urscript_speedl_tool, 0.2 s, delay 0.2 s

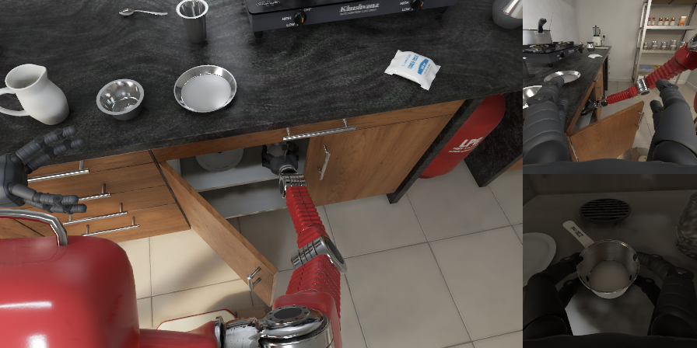R 56 1057 683, -16 46 88, 98 0 18, 70, tips 18 -45 146, 18 41 143, -18 38 143, -18 -42 143. L -347 545 312, 96 7 26, 26 1 -96, 126, tips 18 74 147, 18 -74 147, -18 -74 147, -18 74 147. Camera 1094, 0 88 48, 100 0 0

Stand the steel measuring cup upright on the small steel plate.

speedl(in_tool([0.024, -0.110, -0.169, 0.20, 0.00, -0.14]), a=5) # right
rq_move(143) # right
set_thumb([0.000, 0.000, 0.000]) # right
set_index([0.000, 0.000, 0.000]) # right
set_middle([0.000, 0.000, 0.000]) # right
set_ring([0.000, 0.000, 0.000]) # right
speedl(in_tool([0.000, 0.000, 0.000, 0.00, 0.00, 0.00]), a=5) # left
rq_move(0) # left
set_thumb([0.000, 0.000, 0.000]) # left
set_index([0.000, 0.000, 0.000]) # left
set_middle([0.000, 0.000, 0.000]) # left
set_ring([0.000, 0.000, 0.000]) # left
